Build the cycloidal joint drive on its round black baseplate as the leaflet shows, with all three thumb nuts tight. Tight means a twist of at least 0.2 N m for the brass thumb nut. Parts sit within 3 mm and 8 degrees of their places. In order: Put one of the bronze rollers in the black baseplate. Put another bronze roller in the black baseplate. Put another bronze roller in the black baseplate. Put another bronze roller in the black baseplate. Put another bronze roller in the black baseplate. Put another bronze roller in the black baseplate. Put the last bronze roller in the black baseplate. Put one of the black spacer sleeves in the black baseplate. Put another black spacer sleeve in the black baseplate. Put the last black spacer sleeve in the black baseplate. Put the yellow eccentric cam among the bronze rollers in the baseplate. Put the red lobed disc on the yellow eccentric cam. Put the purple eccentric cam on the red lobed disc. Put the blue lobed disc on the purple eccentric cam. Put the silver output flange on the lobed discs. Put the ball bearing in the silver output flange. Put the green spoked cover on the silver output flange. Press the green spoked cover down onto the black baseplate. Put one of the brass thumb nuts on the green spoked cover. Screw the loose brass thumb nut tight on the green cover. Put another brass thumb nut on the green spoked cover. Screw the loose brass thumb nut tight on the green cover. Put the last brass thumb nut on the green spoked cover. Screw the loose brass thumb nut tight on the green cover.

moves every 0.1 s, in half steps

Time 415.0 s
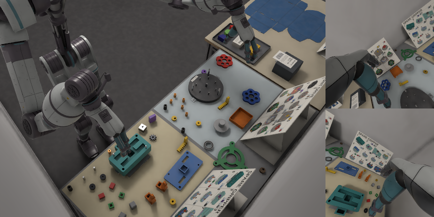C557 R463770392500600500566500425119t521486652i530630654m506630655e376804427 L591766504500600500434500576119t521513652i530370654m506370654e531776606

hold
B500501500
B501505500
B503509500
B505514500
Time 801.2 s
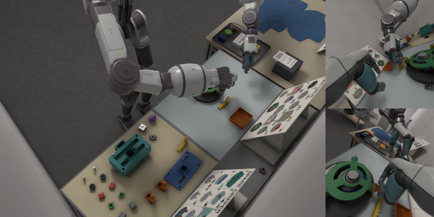C557 R588837500500600500567500574000t522552630i528567636m509555584e467757453 L617822527499588453501547588019t522469653i523415655m509446592e618738677

R464508456t502500500i501494496m500500499e461504488
R459512458i501495497m500500497e458504488
R454510459i502490495m500500496
R457506464t501500501
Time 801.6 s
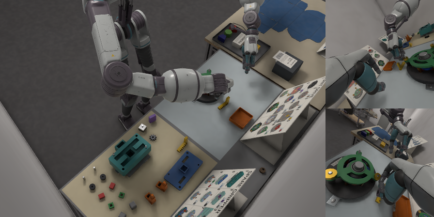C557 R582838491500600501568499574000t524552630i527569636m509555581e460756450 L618823527499588453501547588019t522469653i523415655m509446592e618738677

R469502471t501501500m500501497
R500502484i501493497
R537496497
R539480504t501503500i501494497
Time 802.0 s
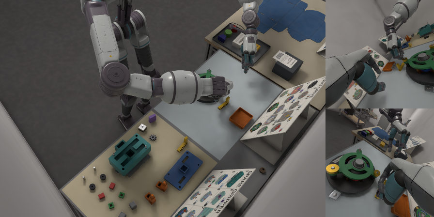C557 R583837489500600501567499574000t524550631i528565635m509556579e459758451 L616822527499588453502547588019t522469653i523415655m509446592e618737677

R517468501e513478497
R501470498t500499501i500498499m500500499e501478493
Ri500499499m500500502
Rm500499504
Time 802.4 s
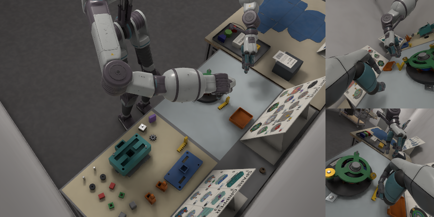C557 R584833489500600501567499574000t524549632i528565636m509556579e461755450 L617822527499588453501547588019t522469653i523415655m509446592e618738677

Rm500499505
Rm500499504
hold
R502502501
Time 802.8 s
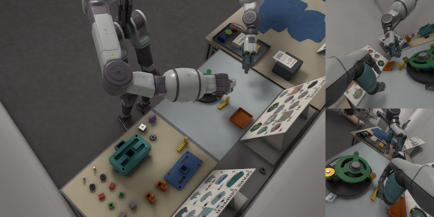C557 R584833489500600501567499574000t524549632i528566636m509554584e461755450 L617822527499588453501547588019t522469653i523415655m509446592e618738677

R502502501
Rm500500501
hold
hold
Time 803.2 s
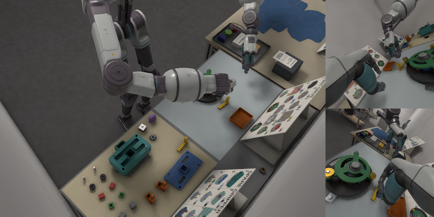C557 R584833489500600501567499574000t524549632i528566636m509554585e461755450 L617822527499588453501547588019t522469653i523415655m509446592e618738677

R498484499500504500500
R494466495500510500500t500495501i500504499m500500502
R485452480500518500500t500486502i498514500m499500505
R476452464500526500500t500484501i498519500m499500507
